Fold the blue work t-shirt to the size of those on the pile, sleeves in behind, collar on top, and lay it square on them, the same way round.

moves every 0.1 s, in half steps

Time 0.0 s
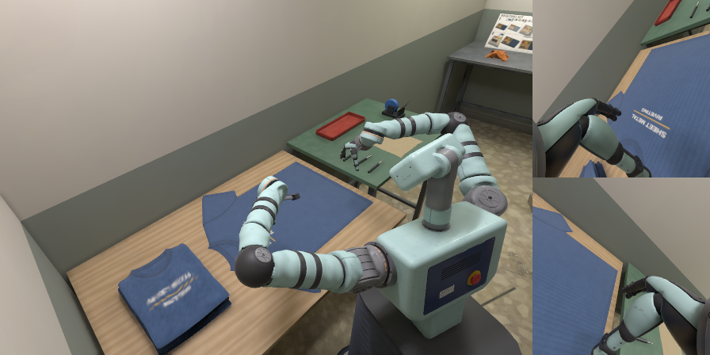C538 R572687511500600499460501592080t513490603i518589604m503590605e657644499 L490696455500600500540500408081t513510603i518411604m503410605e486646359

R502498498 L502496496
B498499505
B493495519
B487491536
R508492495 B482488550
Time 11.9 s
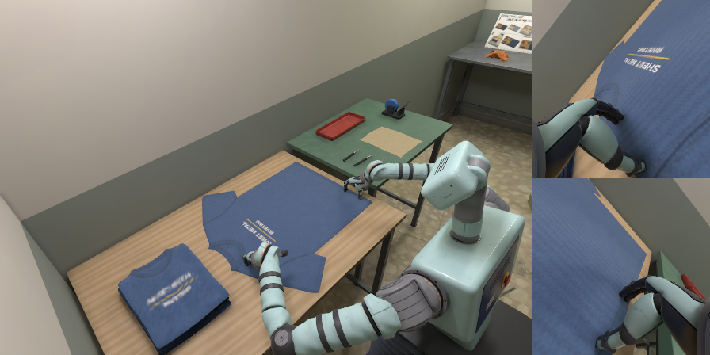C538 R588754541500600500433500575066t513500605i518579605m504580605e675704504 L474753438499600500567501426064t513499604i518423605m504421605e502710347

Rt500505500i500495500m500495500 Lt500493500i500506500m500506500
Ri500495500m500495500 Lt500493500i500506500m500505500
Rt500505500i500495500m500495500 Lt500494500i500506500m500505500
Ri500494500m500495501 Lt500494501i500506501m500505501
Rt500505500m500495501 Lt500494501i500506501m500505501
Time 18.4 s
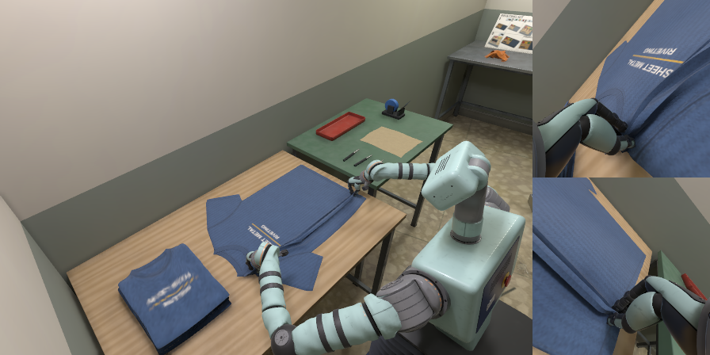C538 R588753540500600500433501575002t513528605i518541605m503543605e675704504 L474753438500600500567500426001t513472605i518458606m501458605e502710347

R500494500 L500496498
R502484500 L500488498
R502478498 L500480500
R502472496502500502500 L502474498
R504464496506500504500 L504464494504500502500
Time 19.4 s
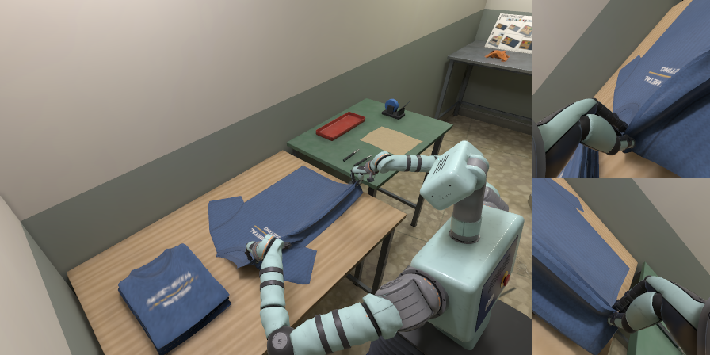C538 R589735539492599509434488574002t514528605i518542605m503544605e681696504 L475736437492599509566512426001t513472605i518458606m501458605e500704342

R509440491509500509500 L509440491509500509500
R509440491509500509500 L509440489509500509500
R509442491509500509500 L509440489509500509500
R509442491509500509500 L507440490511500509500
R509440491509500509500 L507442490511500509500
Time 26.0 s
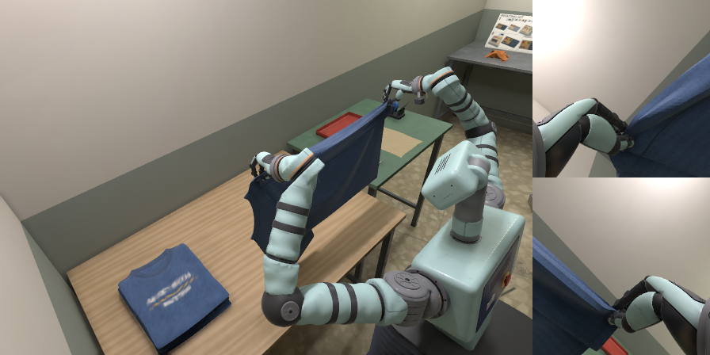C538 R603629524468588535441453565002t514529605i518542606m503544606e684653501 L489629421469588535559547434001t513471605i518457606m501458605e501655342

R482520521 L483522519
R483520519 L483522519
R485522519 L485522517
R482526521 L482526521e490524521
R478532522 L478532524
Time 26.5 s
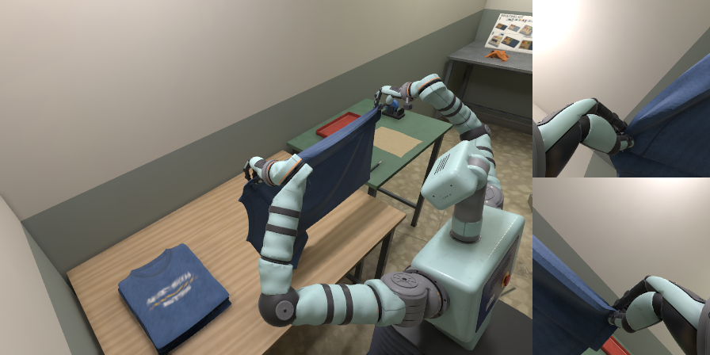C538 R597638531468588535441453566002t514529605i518542606m503544606e682658503 L483638428469588535559547434001t513471605i518457606m501458605e499660345

R476536526 L474534526
R476534528 L476534526
R476534526 L478534526
R478534524500500500500 L476534526
R478536524 L476534524
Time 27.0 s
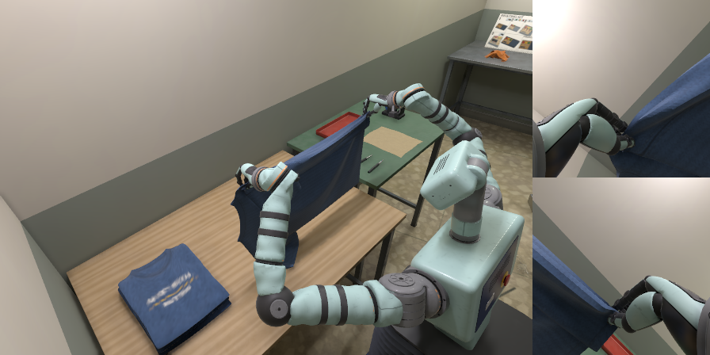C538 R590649539469588535441453566002t514529605i518542606m503544606e678664506 L475649436469588535559547434001t513471605i518457606m501458605e497668349

R478536526 L478534524
R476534526 L478534526
R476534526 L476536526
R476534524 L476534526
R478534524 L476534524
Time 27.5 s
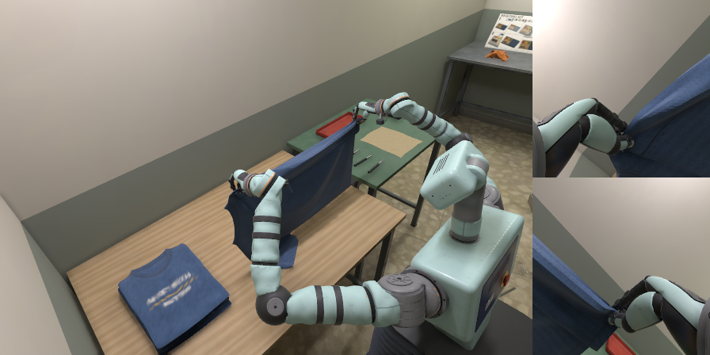C538 R582660547469588535441453566002t514529605i518542606m503544606e673670508 L468659444469588535559547434001t513471605i518457606m501458605e496674353

R478532524 L478532524
R478528524 L478528524
R480526525 L478526524
R480528523 L480526523
R478528522 L480528523
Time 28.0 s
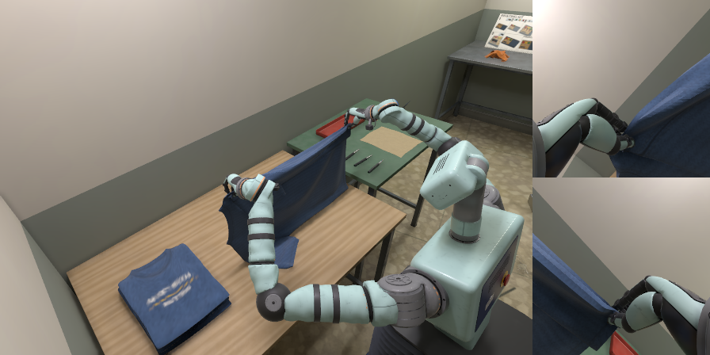C538 R576669554469588535441453566002t514529605i518542606m503544606e668676509 L462668452469588535559547434001t513471605i518457606m501458605e496680358

R478528522 L478528524
R478528524 L478528524
R480528525 L480528523
R480526523 L480526523
R480526523 L478526522
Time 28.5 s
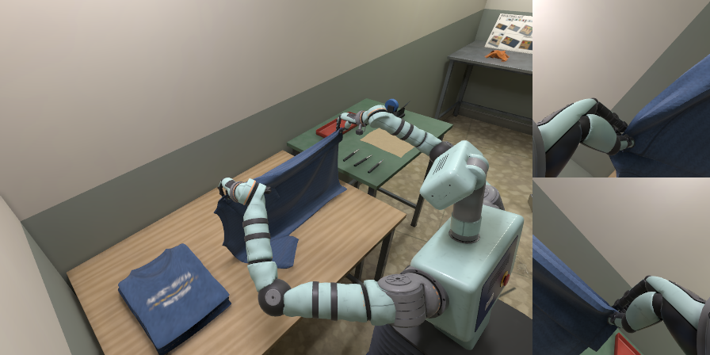C538 R569677561469588535441453566002t514529605i518542606m503544606e661681509 L455677459469589535559547434001t513471605i518457606m501458605e496685364

R478526522 L478528524
R478526522 L480526523
R482524521 L482522521
R487518517 L485518517
R491508509 L493508508
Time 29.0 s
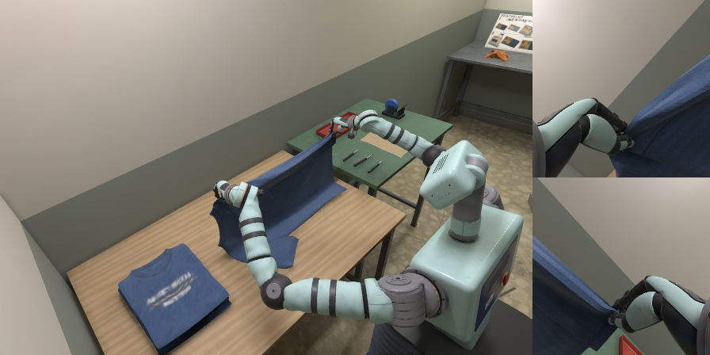C538 R564685568469588535441453566002t514529605i518542606m503544606e655684509 L449685465469588535559547434001t513471605i518457606m501458605e497688370

L500500500
hold
hold
hold
hold
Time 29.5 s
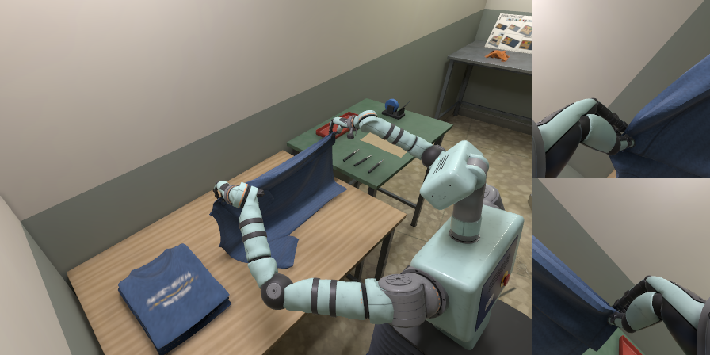C538 R563685568469588535441453566002t514529605i518542606m503544606e654684509 L449685465469588535559547435001t513471605i518457606m501458605e497688370

L502496498
hold
hold
hold
hold
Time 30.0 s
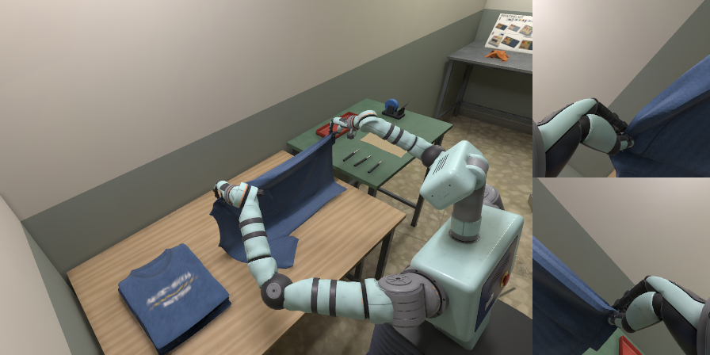C538 R563685568469588535441453566002t514529605i518542606m503544606e654684509 L449685465469588535559547435001t513471605i518457606m501458605e497688370

hold
L502496498
hold
R506502494 L506500494
R513512487 L515512485500500502500
R520520479 L522522478
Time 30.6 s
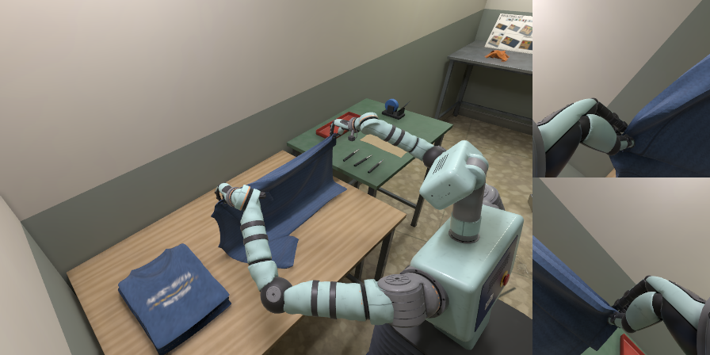C538 R565687566469588535441453566002t514529605i518542606m503544606e656685509 L451687464468588535559547435001t513471605i518457606m501458605e497689368

R524528474 L524530474
R526534470 L524534472502500500500
R526536472500498502500 L526536472
R524536472 L526536472
R526536472502500500500 L524536472500500502500
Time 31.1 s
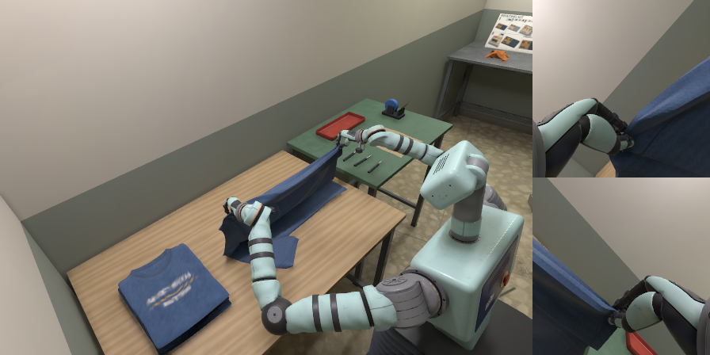C538 R571698559467588536441452565002t514529605i518542606m503544606e667691508 L458698456467587536559548435001t513471605i518457606m501458605e497696358

R526536472 L524534472502500502500
R526534470500500502500 L526534470
R526532470502500502500 L526532470502500500500
R526532470 L526532470
R526532470 L526532470502500502500
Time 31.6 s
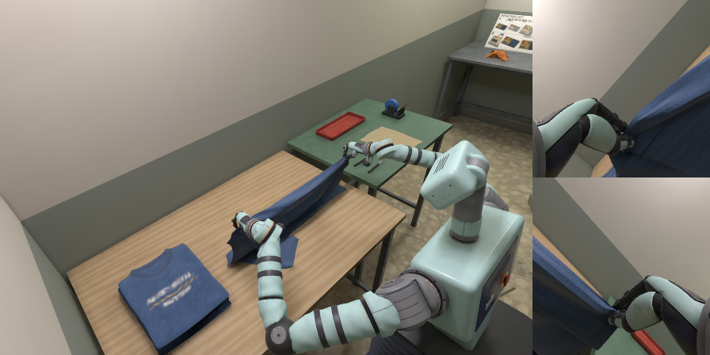C538 R579708551467587537442450564002t514529605i518542606m503544606e678697505 L465708449466586537558551436001t513471605i518457606m501458605e499702347

R528532470502500502500 L526532470
R528532470 L526532470
R526532470502500502500 L526532470502500502500
R526532470 L526532470
R526532472 L526532470502500500500
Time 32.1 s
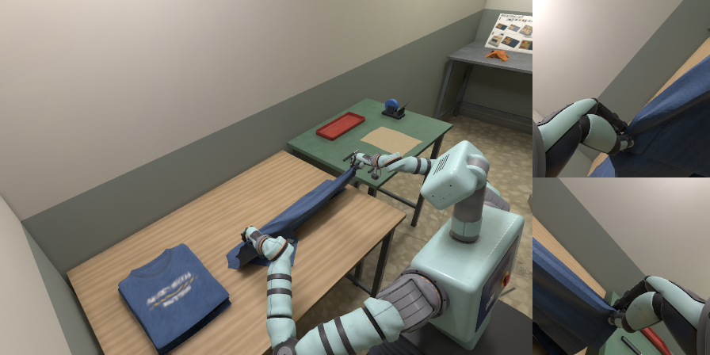C538 R586717543465585539443448564002t514529605i518542606m503544606e687702501 L472717441464585539557553437001t513471605i518457606m501458605e503708337

R526532472502500502500 L526532470502500500500
R526532470 L526532470502500502500
R526532470502500502500 L526534470502500502500
R526534470 L526534470502500502500
R524528474502500500500 L524528474e516512473
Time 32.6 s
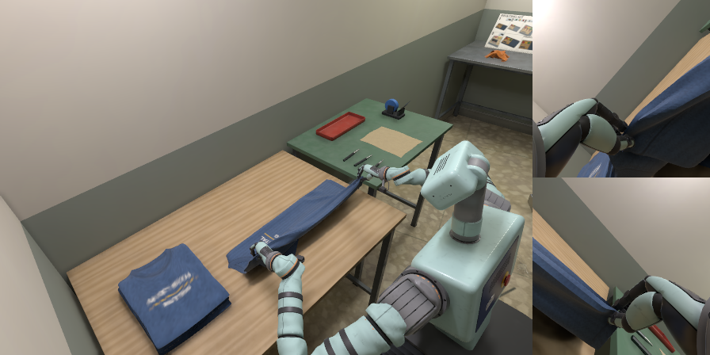C538 R593727535464584540444446563002t514529605i518542606m503544606e695708495 L479727433463584541556555438001t513471605i518457606m501458605e509714327

R520520479 L518520479
R511512487 L511512487
R504504494
hold
L500498498
R502496498
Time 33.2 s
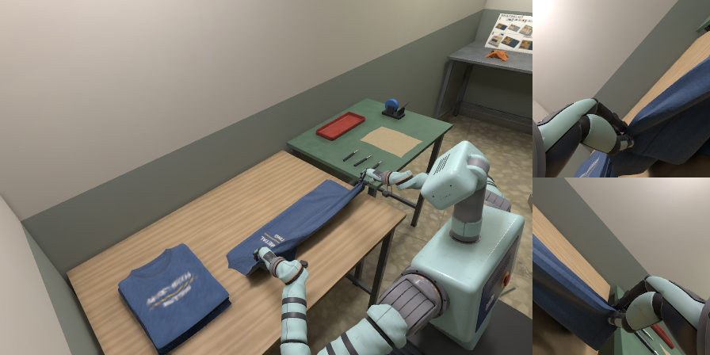C538 R595730533464584541444446563002t514529605i518542606m503544606e698709493 L481730431463584540556555438001t513471605i518457606m501458605e511715324

hold
hold
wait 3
R502498498 L502498496
R507504492500498500500 L507504490
R511512487 L511514485
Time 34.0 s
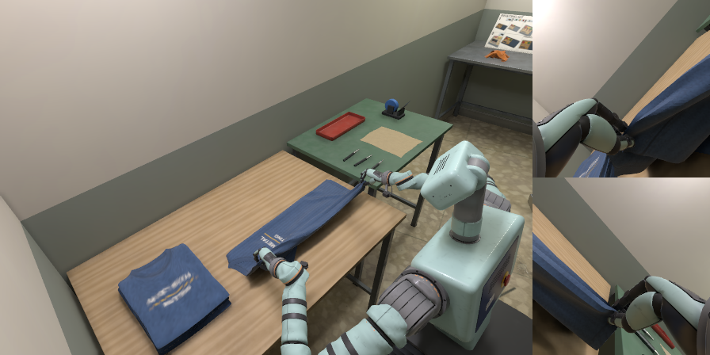C538 R595730533464584540444446562002t514529605i518542606m503544606e699709492 L481730430463584540556555438001t513471605i518457606m501458605e511716323

R517522481502500502500e515510487 L518522479502500500500
R522528478e519516481 L520526477
R522530476502500502500e520520475 L520530475502500502500
R520528477 L520530477
R520524479 L520524479
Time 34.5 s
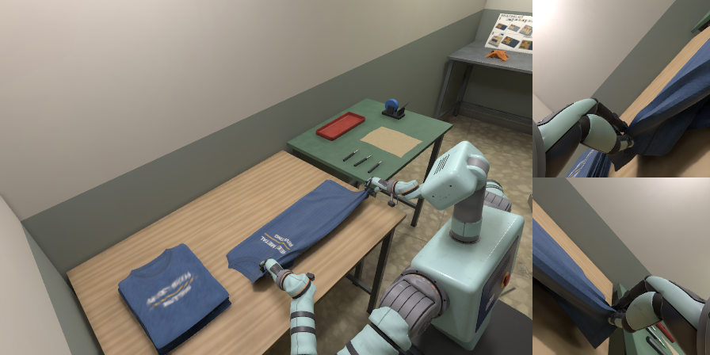C538 R600739527462583541444444562002t514529605i518542606m503544606e704713487 L486739424462583541556556438001t513471605i518457606m501458605e518720317

R517520481502500500500 L517518481502500500500
R515518483 L515516483
R515516483 L515516483
R515516483500500502500 L515516481500500502500
R515516483 L515516481
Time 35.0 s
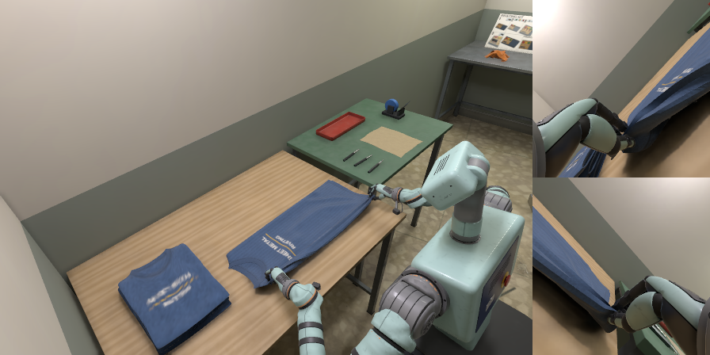C538 R604744523462582542445443561002t514529605i518542606m503544606e708717481 L490744420462583542555557439001t513471605i518457606m501458605e524723312

R515514483 L515516483502500500500
R515514483502500500500 L515514483502500500500
R513510485 L513510485
R511506487 L511508489
R511506489 L509506489
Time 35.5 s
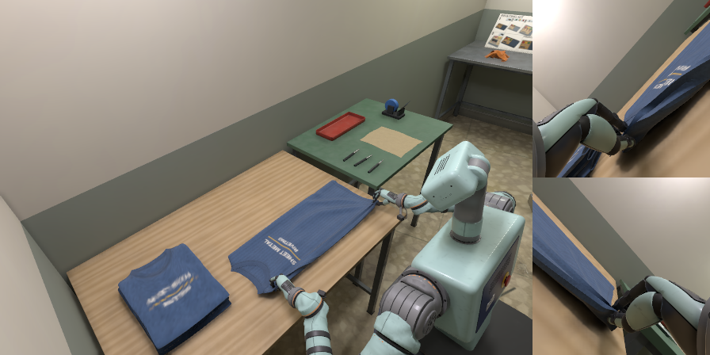C538 R608748518461582542445443561002t514529605i518542606m503544606e712719476 L494749416462582543555557439001t513471605i518457606m501458605e529726308

R511506491 L509504489
R509506489 L511506489e507498492
R509504489 L509504489
R507502492 L507502492
hold
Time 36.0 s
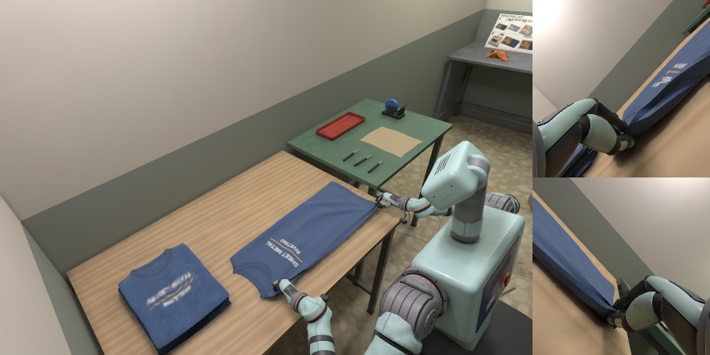C538 R610750516462582543445443561002t514529605i519542606m503544606e713720473 L496751413462582543555557439001t513471605i518457606m501458605e531725306

hold
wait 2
L500496498
Rt503531484i497480489m501490494 Lt503469485i497522489m503507496
Rt500512495i499500499m500504499 Lt501488495i499502498m502495499
Rt499488500i500519501m500520500 Lt500512500i500482501m500478501
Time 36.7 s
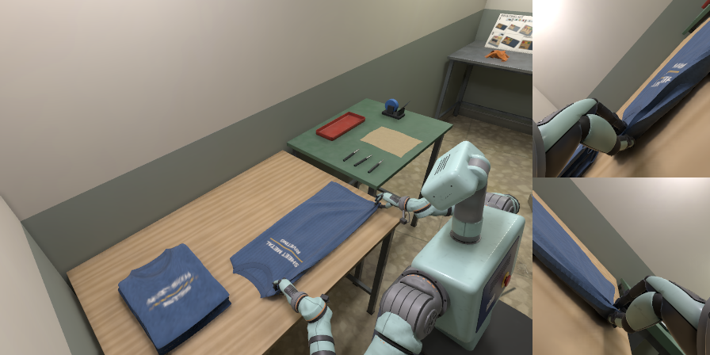C538 R610751516462582542445443561004t514531604i518546606m503548606e713720473 L496751413462582543555557439004t513470605i518455606m503453605e531725306

Rt499478500i500524499m500523499 Lt499521500i500477500m500476500
Rt499475500i499520498m500519499 Lt500524500i499479499m500480500
Rt500486499i499513498 Lt500513499i500486498
Ri500505500m500503500 Lt500511499i500494499m500497500
Rt500492500 Lt500511500
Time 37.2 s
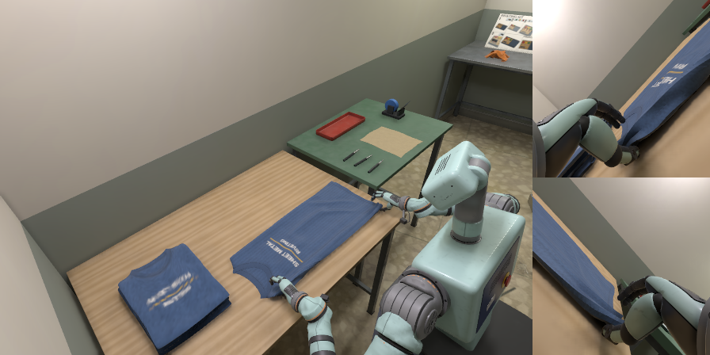C538 R610750516461582543445443561045t513513604i518570605m503570605e713720473 L496750413462582543555557439043t513486604i518430605m503430605e531725306

Lt500511500
Rt500491501 Lt500512500
Lt500513500
Rt499490500
Lt499513500
Rt499489500 Lt499514500
Rt499488500
Lt499515500
R502500498t499487500 L502502498
R504498496 L502500496t499516500
R504496494t499487500 L504498494
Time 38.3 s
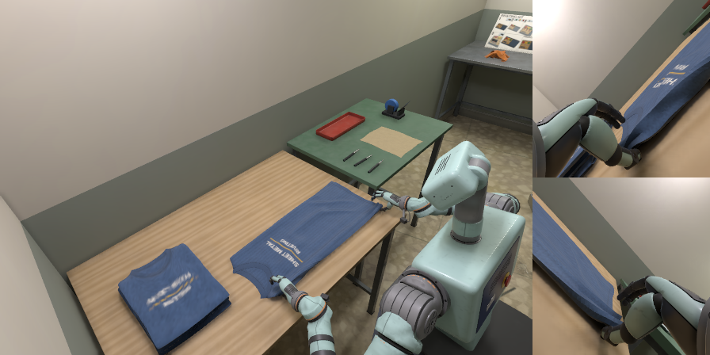C538 R610750516461582542445443561047t513510605i518570605m503570605e714719473 L496750413462582543555557439047t513490604i518430605m503430605e531725306

R504494494 L506496494t499516499
R506492494 L507492492
R509488493t500492499 L507488490
R509482491t500495499e510484503 L507486490t500508499
R509478489t500503500 L509482489t501502499
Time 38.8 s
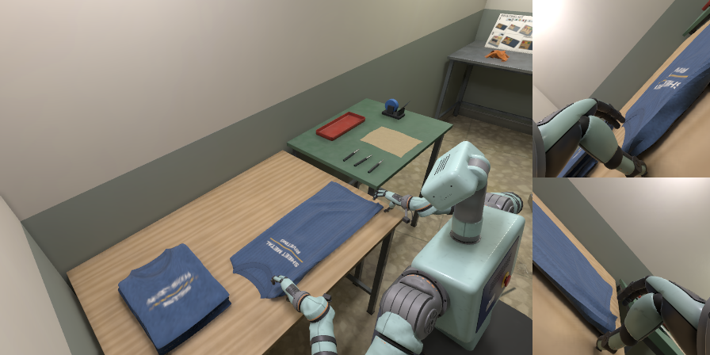C538 R612747514462582542445443561058t512499604i518570605m503570605e716717473 L498747411462582543555557439061t512504604i518430605m503430605e531723304

R511478489t501508500 L511476489t501491501
R511476489t501509500 L511474487t501489501
R509474491 L509474491t500490501
R502468496496500498500t500503500 L502468498496500498500
R498464502494500496500 L498466502494500496500t500497500
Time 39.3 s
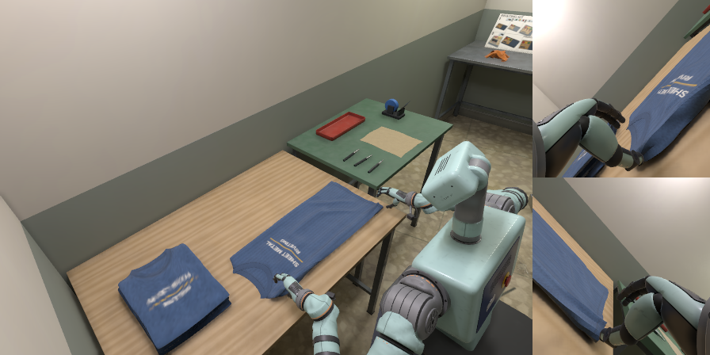C538 R614740512462583541445444561049t513508604i518570605m503570605e718711475 L500740409462583542555556438050t513493605i518430605m503430605e529719302

R498464504494500496500e494460532 L498464502494500496500e467466508
R498464502494500496500 L498464502494500496500e465464509
R498464502494500494500 L496464502494500496500e493510515
R500470500 L496472502e519550517
L498486500e517538513
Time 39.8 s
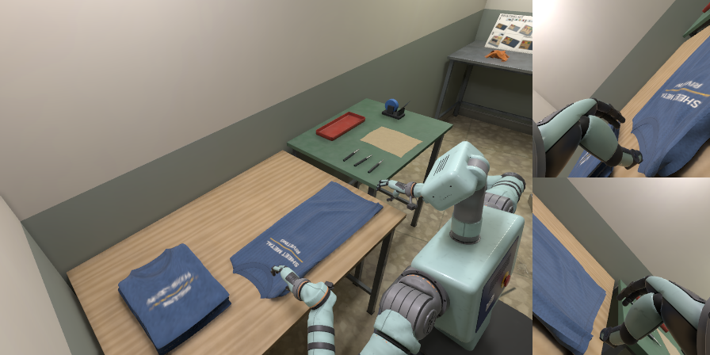C538 R613732513466586537442450564049t513509604i518570605m503570605e716701482 L499732410466586538558551436048t513491605i518430605m503430605e526719305

L500494498500500500500e506512506
hold
hold
hold
hold
B499497506
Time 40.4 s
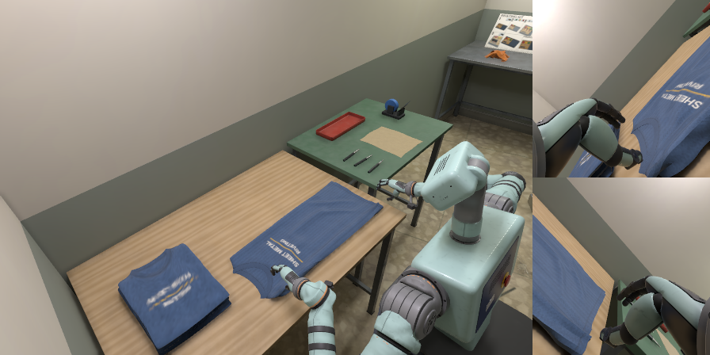C538 R613731513466586537442450564049t513509604i518570605m503570605e716701482 L499732410466586537558550436048t513491605i518430605m503430605e527720305

B498490515
B496484525
B495478535
B494471544
B493466552
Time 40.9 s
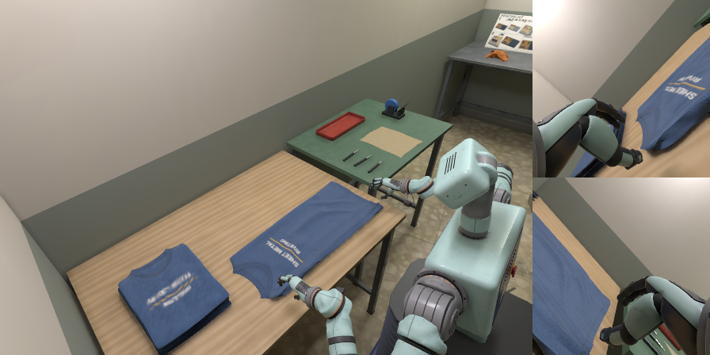C538 R607731515462586534435450557049t513509604i518570605m503570605e714701496 L505732400462586534565551443048t513491605i518430605m503430605e545720300

B492462560
B491457566
B491454571
B491452575
B491451577
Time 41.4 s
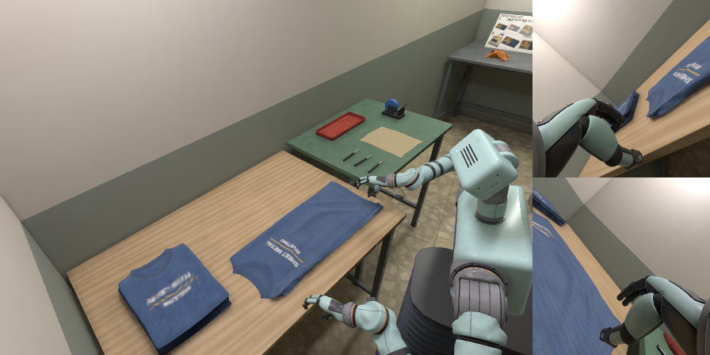C538 R591731518454586521422449536049t513509604i518570605m503570605e700701527 L526732379454586521578551464048t513491605i518430605m503430605e588720294

B491450577
B491451576
B491452574
B491454570
B492458566
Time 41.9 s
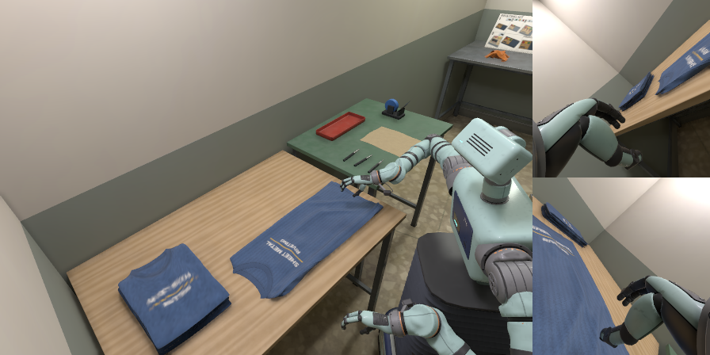C538 R575731518450586507415450512049t513509604i518570605m503570605e677701557 L552732366450586507585551487048t513491605i518430605m503430605e636720301

B493462559
B493467551
B494473543
B495478534
B496484524
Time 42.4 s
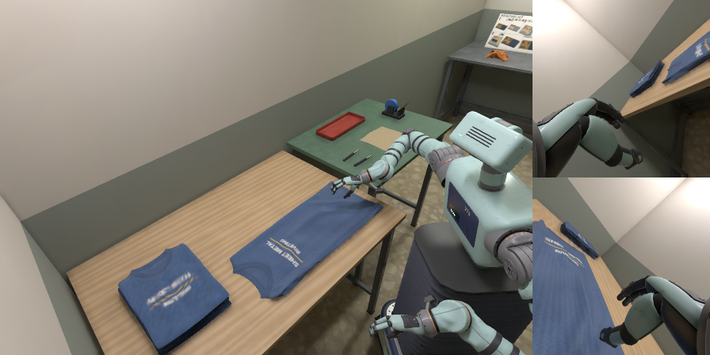C538 R566731515450586499414450498049t513509604i518570605m503570605e657701572 L569732361450586499586550502048t513491605i518430605m503430605e665720313

B498491514
hold
hold
hold
hold
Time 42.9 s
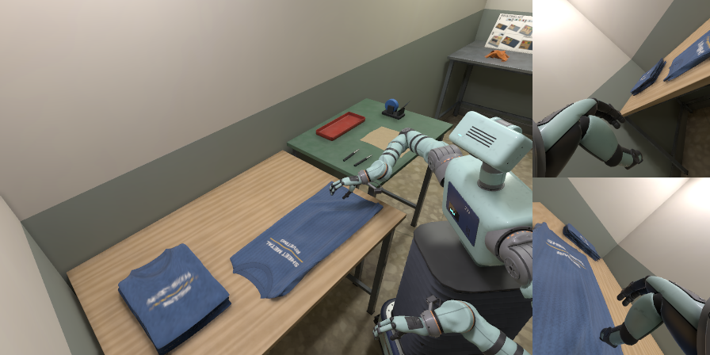C538 R565731514450586498414450496049t513509604i518570605m503570605e655701574 L570732361450586498586550503048t513491605i518430605m503430605e669720315

hold
hold
hold
hold
hold
L498500502504498498500
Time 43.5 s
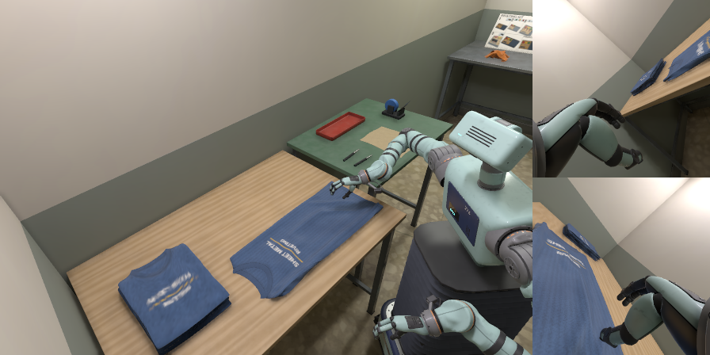C538 R565731514450586498414450496049t513509604i518570605m503570605e655701574 L570732361450586498586550503048t513491605i518430605m503430605e669720315

L489506507510498497500
L481512515517496493500
L472516524523494490500e455524515
L461520535529492486500e440526519
L454522551533494483500e426528526
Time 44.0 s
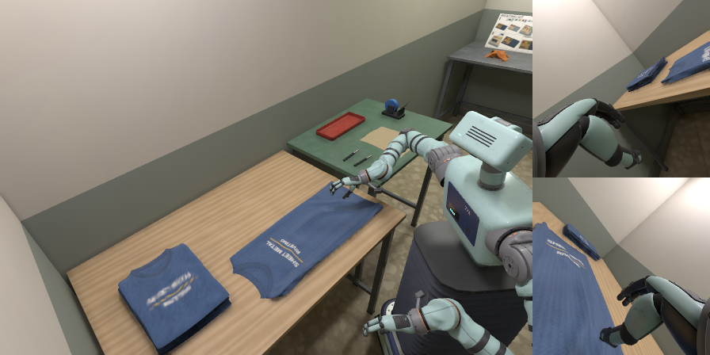C538 R565731514450586498414450496049t513509604i518570605m503570605e655701574 L564736367457589512590541517048t513491605i518430605m503430605e659726319

L451520568536496479500e411528533
L447516588538498473500e396522542
L445508610536500471500e384512553
L448498628533504468500e375498563
L457488643527508466500e368482572
